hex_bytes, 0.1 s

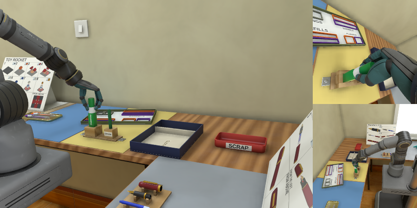R -252 262 1006, 0 100 0, 91 0 42, 16, tips 13 24 104, 18 54 105, 3 52 105. Base. Camera 1117, -1 25 97, 100 4 0

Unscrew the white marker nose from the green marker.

80180180B80081B6C9FCC800800800800800800800800800800800800
